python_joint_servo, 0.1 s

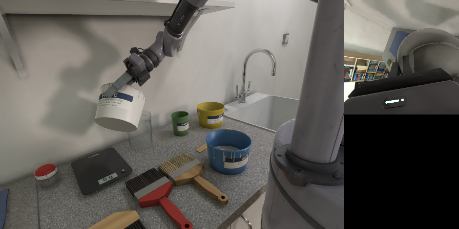R joints -47 52 77 46 78 85, 270 581 281, -55 65 -52, 75 11 -65, 10. Torso joints 276. Camera -263 293 424, 91 16 -37, 14 -99 -7
arm.servo_j([-0.820, 0.911, 1.344, 0.804, 1.360, 1.491])
arm.gripper.move(0.010)
torso.move(0.276)

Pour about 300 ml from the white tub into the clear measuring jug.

arm.servo_j([-0.817, 0.909, 1.346, 0.806, 1.365, 1.484])
arm.gripper.move(0.000)
